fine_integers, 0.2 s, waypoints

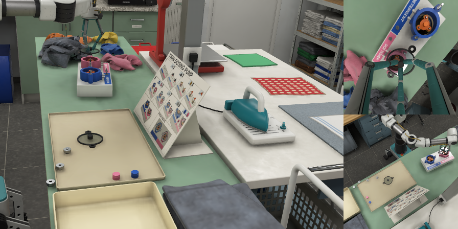R 602 114 169, -1 0 -100, -99 15 1, 15, tips 0 -14 199, 12 7 200, -12 7 199. Base. Camera 61 -1924 752, 41 82 -40, 91 -42 7
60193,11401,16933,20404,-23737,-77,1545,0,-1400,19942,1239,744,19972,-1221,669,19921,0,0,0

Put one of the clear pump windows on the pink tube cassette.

61019,14064,14621,20293,-24004,30,97,0,-771,19748,416,204,19658,-496,221,19633,4,2,3
